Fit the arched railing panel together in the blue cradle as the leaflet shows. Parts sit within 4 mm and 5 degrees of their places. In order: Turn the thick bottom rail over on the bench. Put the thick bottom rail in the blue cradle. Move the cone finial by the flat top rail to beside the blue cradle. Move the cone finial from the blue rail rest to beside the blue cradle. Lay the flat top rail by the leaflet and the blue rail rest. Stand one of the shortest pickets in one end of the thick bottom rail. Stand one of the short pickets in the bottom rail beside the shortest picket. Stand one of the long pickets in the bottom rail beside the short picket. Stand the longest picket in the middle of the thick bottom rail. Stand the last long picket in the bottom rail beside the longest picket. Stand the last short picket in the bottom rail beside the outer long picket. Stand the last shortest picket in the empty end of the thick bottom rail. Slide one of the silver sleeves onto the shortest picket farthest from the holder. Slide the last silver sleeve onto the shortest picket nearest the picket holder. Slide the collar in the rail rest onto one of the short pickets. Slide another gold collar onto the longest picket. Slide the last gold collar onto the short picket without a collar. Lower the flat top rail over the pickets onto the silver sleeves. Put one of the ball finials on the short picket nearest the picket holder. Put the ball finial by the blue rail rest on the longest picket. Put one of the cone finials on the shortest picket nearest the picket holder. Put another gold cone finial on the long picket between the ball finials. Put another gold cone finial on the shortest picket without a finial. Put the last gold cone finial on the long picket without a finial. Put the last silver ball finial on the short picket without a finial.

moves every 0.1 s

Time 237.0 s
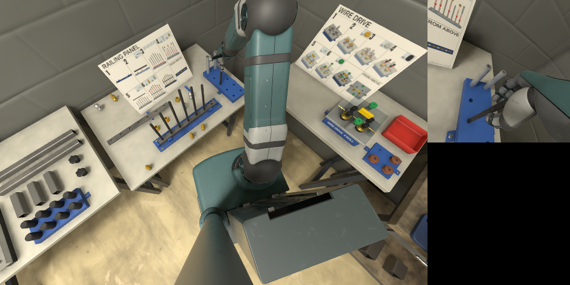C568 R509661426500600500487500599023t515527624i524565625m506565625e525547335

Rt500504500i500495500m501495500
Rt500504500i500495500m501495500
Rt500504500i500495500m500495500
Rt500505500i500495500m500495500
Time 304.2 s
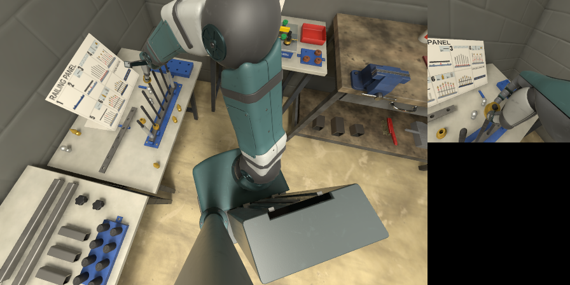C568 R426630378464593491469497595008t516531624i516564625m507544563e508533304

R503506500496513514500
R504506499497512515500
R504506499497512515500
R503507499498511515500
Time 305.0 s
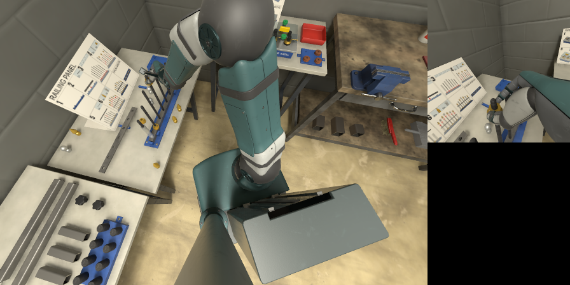C568 R427634378425566503503499600008t516531624i515564625m507544563e506534306

R502509499501506515500
R501513500500504511500
R501520499500502506500
R500531500
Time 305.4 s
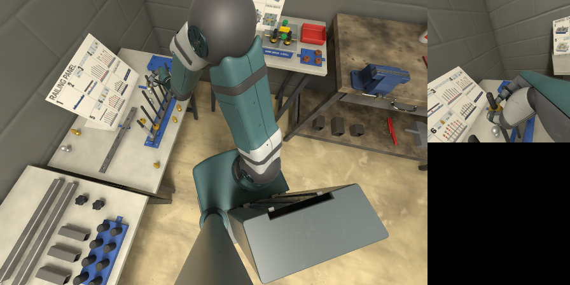C568 R427638378416554508509500600008t516531624i515564625m507544563e502538311

R500541500500500501500
R500546500
R500547500
R500547500
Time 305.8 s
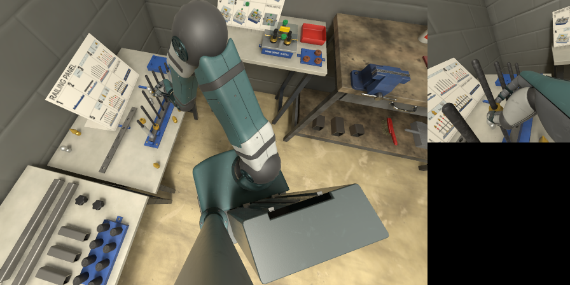C568 R427657377416553508509500600008t516531624i515564625m507544563e492549322

R500547501
R501547500
R501546500t502508498m500501499
R501543500
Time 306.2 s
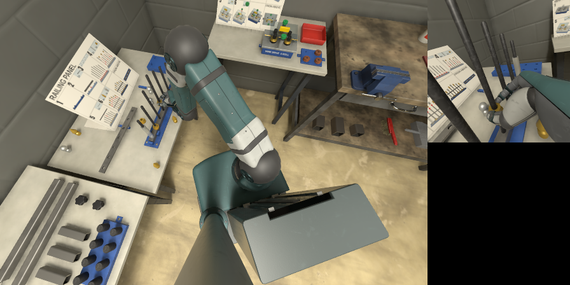C568 R427676377416553508509500600008t516531624i515564625m507545563e483565331

R501536501
R501527500
R501517500
R501509500
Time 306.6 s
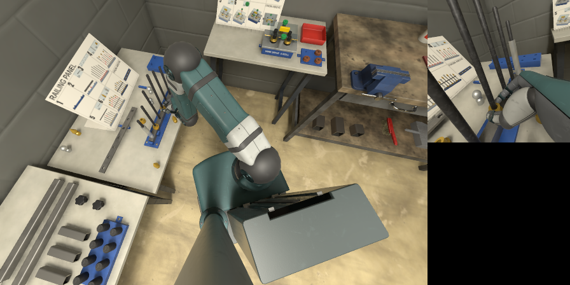C568 R427687377416553508509500600008t516531624i515564625m507545562e479576335

hold
hold
hold
Rt500504499i500496499
Rt499500500i500501500
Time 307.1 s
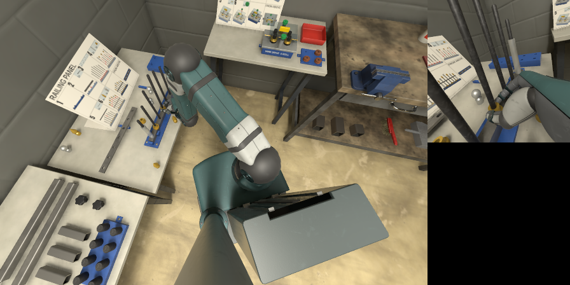C568 R427689378415553508509500600009t517530624i516563625m507545562e479576335

Rt500498500i500502500
Rt500496500i500504500
Rt500494500i500506500m500499503
Rt499494500m500499506
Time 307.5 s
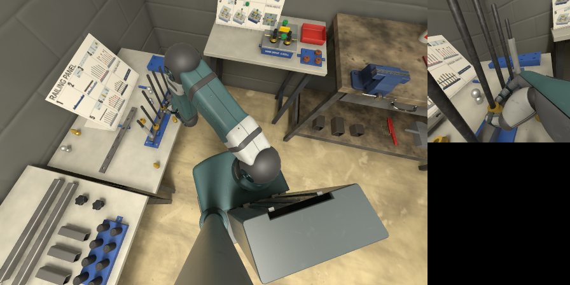C568 R427689377416553508509500600015t517527624i516568625m507545563e479576335

hold
Rt499498500m499500506
Rm499500506
Rt499500500
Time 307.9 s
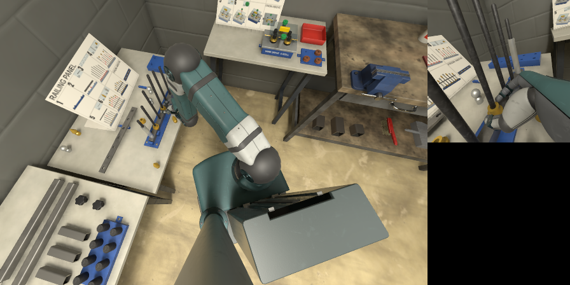C568 R427689377416553508509500600020t516523624i516571625m506544572e479576335

Rm500499503
Rm500500502
hold
R505494500500501500500t500491500i500509500
R515485499500502500500
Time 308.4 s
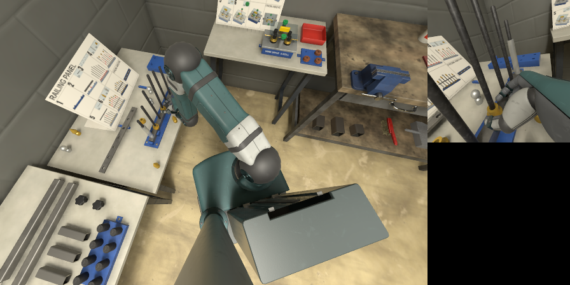C568 R429687377416553508510500599026t515519624i516575625m506544574e480576335

R523473498500503500500
R526465497500504500500
R521462497500502499500
R513465498500500496500
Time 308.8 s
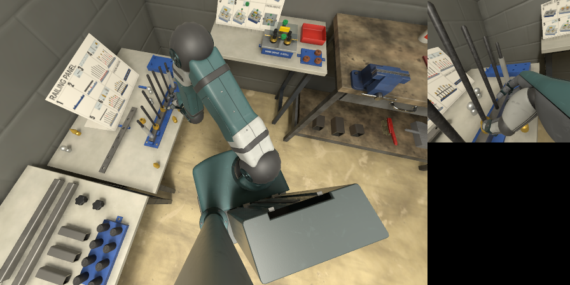C568 R437675377416554512514500599033t515514624i516580625m506544574e487563332

R505462499501497492500
R500452499501494487500
R498442498501492484500
R497439497501491483500
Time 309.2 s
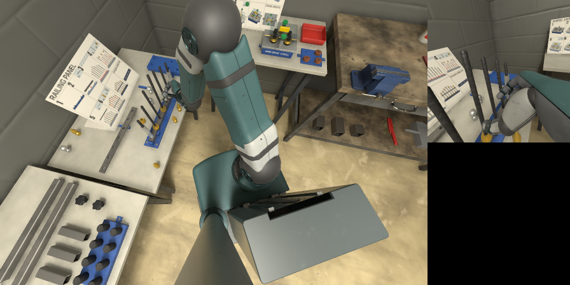C568 R439654376427568507506496600033t515514624i516580625m506544574e499544319

R495440497500490483500
R493442497500489483500
R490446496499488483500
R487451495499487483500
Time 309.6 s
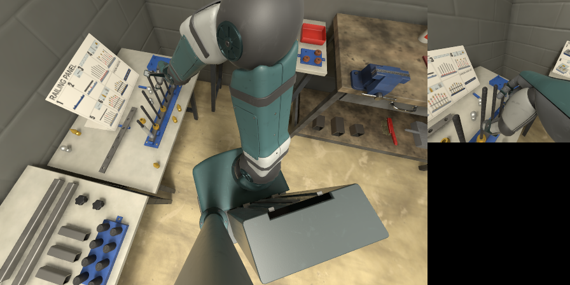C568 R437634375443582498492496600033t515514624i516580625m506544574e512531301

R481459493498486484500
R475470491498486486500
R469485490497485487500
R465500488497485487500
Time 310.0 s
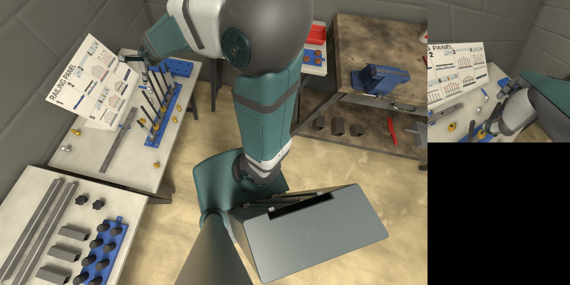C568 R427622370465593485469504595033t515514624i516580625m506544574e513529297

R465514487497485487500
R467523488497485487500
R471530489497485487500
R475535490497485487500
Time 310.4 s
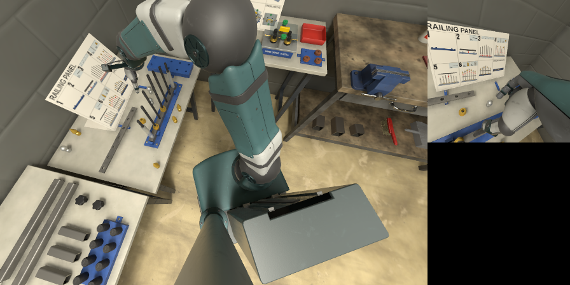C568 R415632365487596476451515586033t515514624i516580625m506544574e501535304

R478539491496486487500
R480542493496486487500
R482545494496485487500
R484546494496485488500
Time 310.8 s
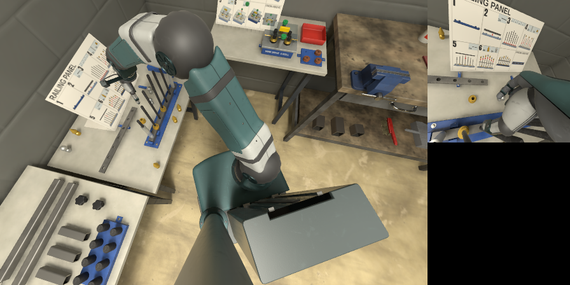C568 R409649362512595470439530573033t515514624i516580625m506544574e487547312

R485547495496485488500
R485548495496485488500
R485549495495485489500
R485549496495485489500
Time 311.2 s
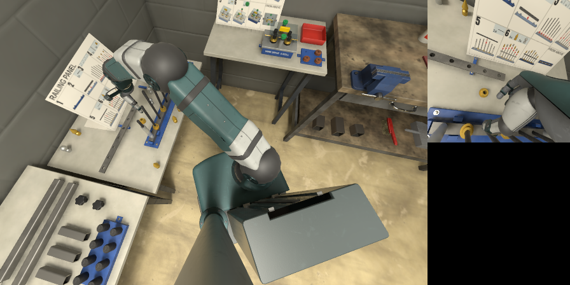C568 R403669360534589469432546557033t515514624i516580625m506544574e474564319

R487546497495487491500
R491539498496490493500
R495526498498494496500
R499512499
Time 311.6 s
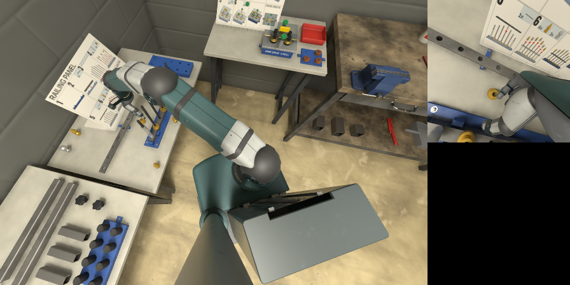C568 R401683359546583470430555545033t515514624i516580625m506544574e465582322

hold
hold
hold
R499507500
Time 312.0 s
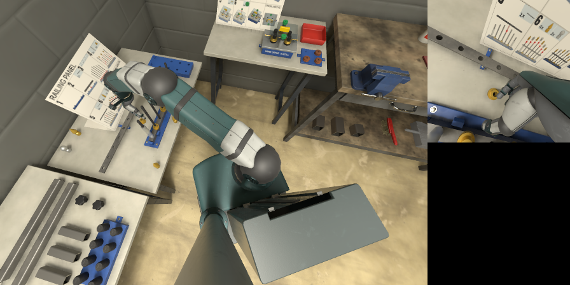C568 R401683360546584470430555546033t515514624i516580625m506544574e465583322

R498514500
R499519500
R499518499
R499512494500499500500
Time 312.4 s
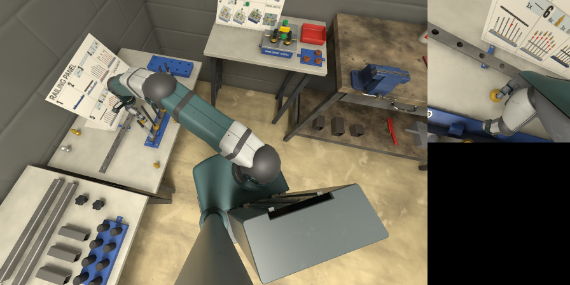C568 R400690359546584470430555545033t515514624i516580625m506544574e464587323

R497505488500498500500
R496501483500497500500
R496500480500496500500
R496500480500496500500i499501500
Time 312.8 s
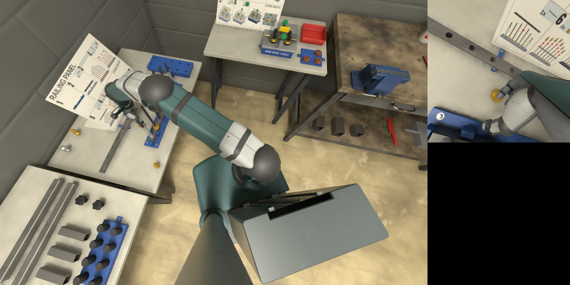C568 R398690353547584473428555542033t515514624i516579625m506544574e462586320

R496500480500497500500
R495500480500497500500
R496500479500496500500i500502501
R495500479500496500500
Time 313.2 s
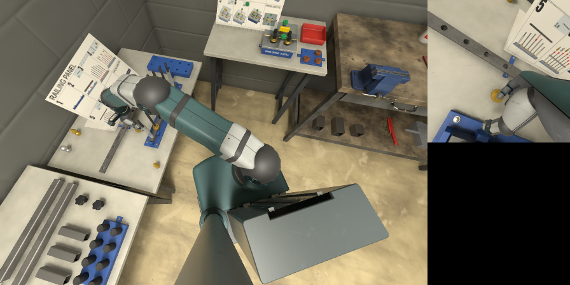C568 R397690344548584475425554538033t515514624i515580626m506544574e461583316

R496501480500496500500
R496501480500496500500
R496501480500496500500
R495500480500497500500
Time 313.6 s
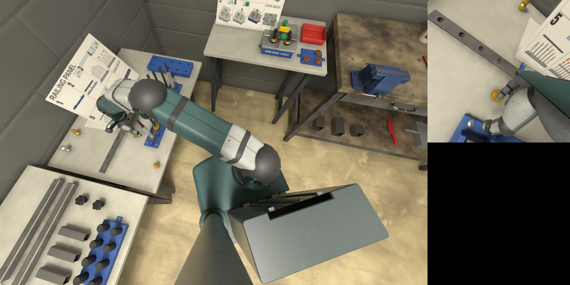C568 R395690336549584478423554534033t515514624i515580626m506544574e460581312

R495501479500497500500
R496501480500496499500i501501499
R496500480500496499500
R496500480500496500500
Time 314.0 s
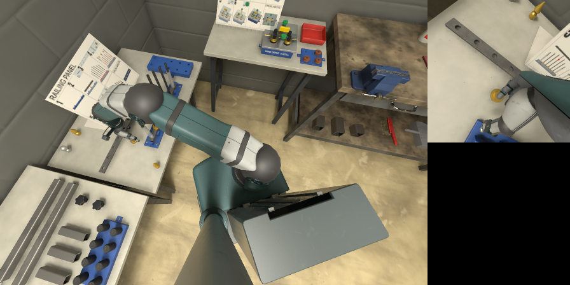C568 R393691328551584480422554531033t515514624i515580625m506544574e458580307

R496500480500496500500
R496500481500496500500i500502500
R496500484500497500500
R497500490
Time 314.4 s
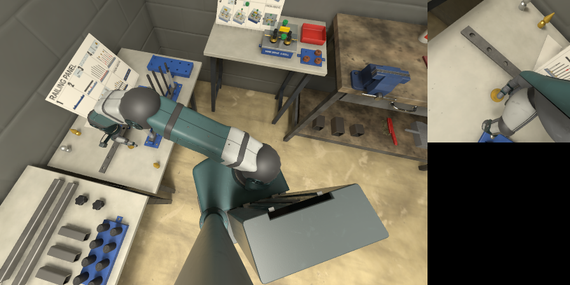C568 R391690321551584483420554527034t515514624i515581625m506544574e457579304

Ri500501501
hold
hold
R501489500
R500477500500500501500
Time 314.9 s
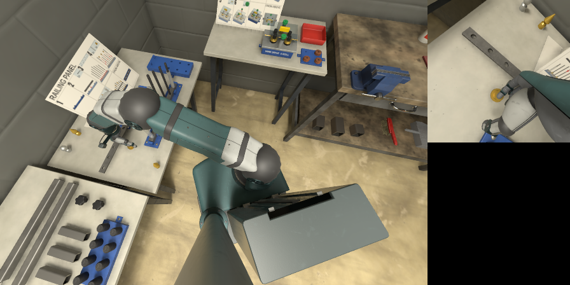C568 R391690321551584483420554527034t515514624i515581626m506544574e458578303

R499469501502500506500i500499500
R499470501504500512500
R498473501505500516500
R497478501506500517500
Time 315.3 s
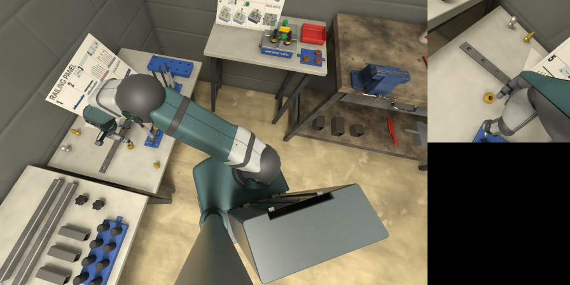C568 R391679321541590486415543529034t515514624i515581626m506544574e464565301

R495489501506500518500
R494501502506500518500
R495514501506500518500
R497523501506500517500
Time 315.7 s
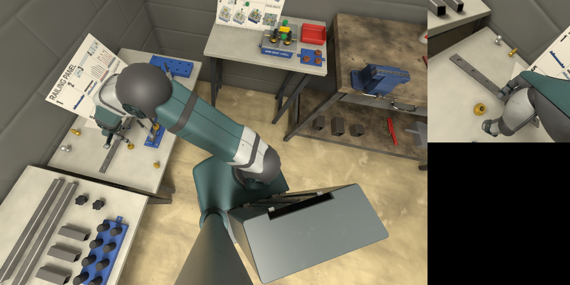C568 R387677322514599495406515531033t515514624i515580626m506544574e468559300

R498526500505500514500
R499524500503500509500
R500515500
hold
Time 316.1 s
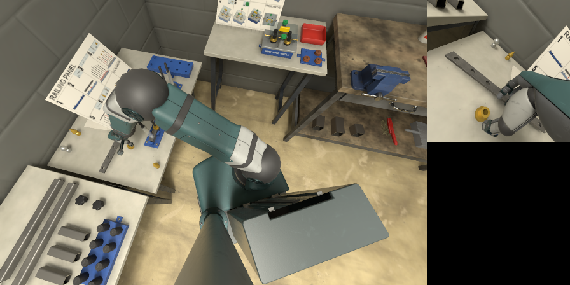C568 R386686323501600500405501532033t515514624i515580626m506544574e465563300

hold
hold
R499510501t500505500i500495499
R498521502
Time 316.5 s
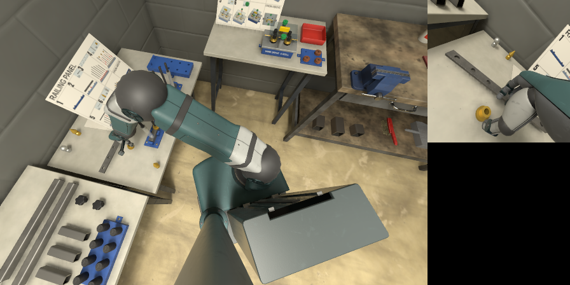C568 R386689323500600500405500532030t516516624i515578625m506544574e464564301

R498527502i500495500
R499524501t500504500i500496500
R501514500500500501500t500504500i500496500
R501505500i500495500
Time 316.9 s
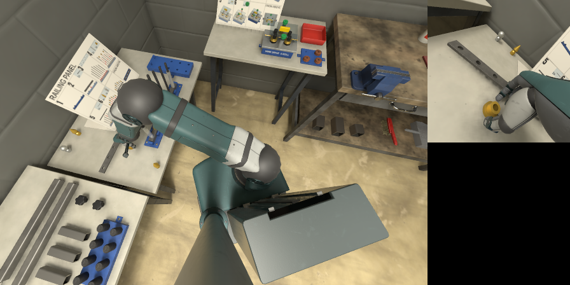C568 R385697323500600500405500532023t516520624i515573625m506544574e461571302

Rt500504500i500496500
Rt500504500i500496500
Rt499504500i499495500
Rt499504500
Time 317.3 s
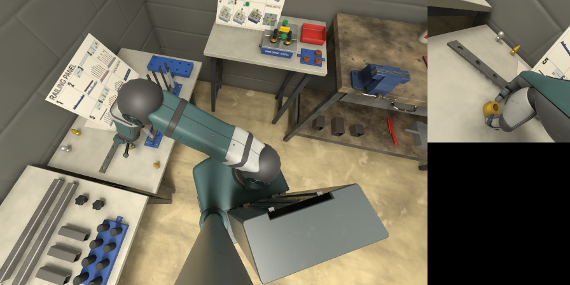C568 R385697323500600500405500532016t515525624i515568625m506544574e461571302

Rt500504500i500495500
Rt500504500i500495500
Rt500504500i500495500
Rt500504500i501495500
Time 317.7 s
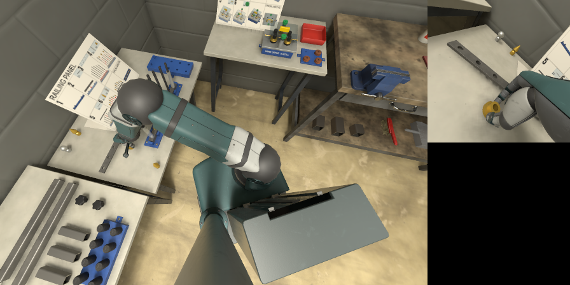C568 R385697323500600500405500532010t515528624i515564626m506544574e461571302

Rt500501500i500498500
Rt500504499i501495499m500500499
R500499500t501508498i501491497m500500497
R500490500t501510497i502489496
R501478501t501510497m500500497
R503466507500501500500t501512497i502489497m500500497
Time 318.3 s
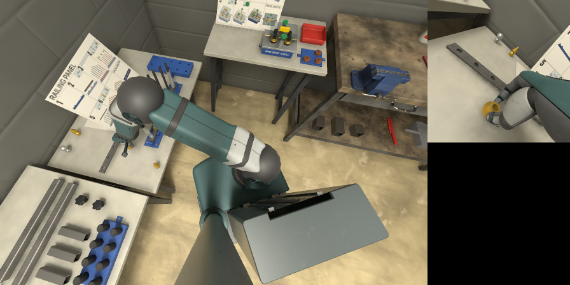C568 R386693323500600500405500532009t515529624i516562625m506544571e462568302

R505459515500503500500m500500497
R509458525499505500500i501489497m500500497
R512460534499507500500
R514464541499508499500t501511497m500500497
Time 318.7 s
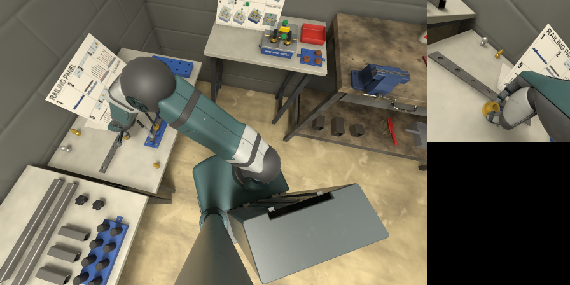C568 R389677332500600500408500538008t515530624i516562626m506544568e470558303

R516467544499509499500
R518470545500509500500
R519471546500509500500m500500497
R520472546500509500500
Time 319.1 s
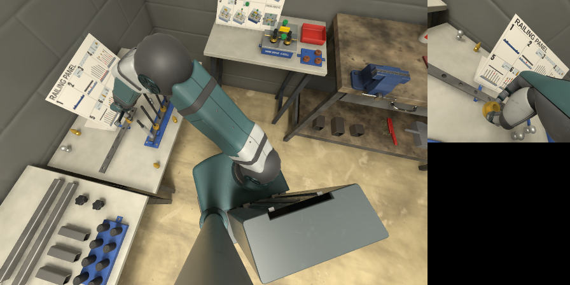C568 R395664350500600499413500550008t515530624i515562626m506544565e479551308

R521472546500509500500
R521471546501509500500
R521471546500508500500
R519471546500508500500
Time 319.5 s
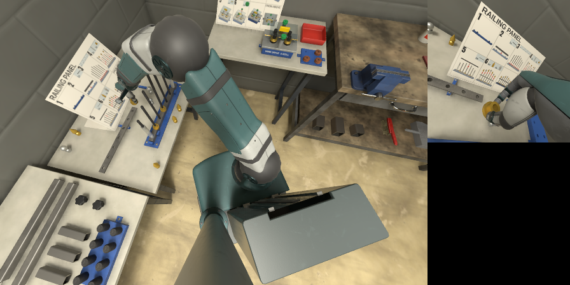C568 R403652368500600499420500560008t515530624i515562626m506544563e486548312

R518471546500508500500
R518470546500508500500
R520471546500508500500
R525473544500508500500
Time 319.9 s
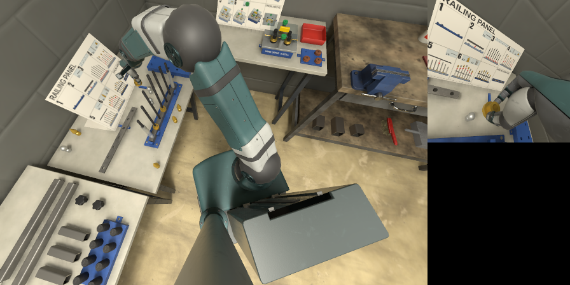C568 R410641386500600499428501569008t516530624i515562626m506544563e491547317

R530476542500508500500
R536480540501508500500
R539484536501508500500
R536488529501507500500
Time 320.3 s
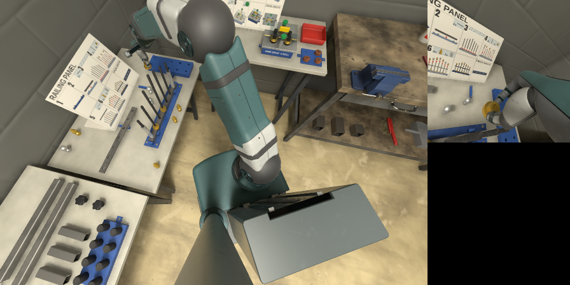C568 R423632402500600499436500577008t516530624i515562626m506544563e497545320

R529491521501505500500
R517496512500503499500
hold
R502500502500500500500
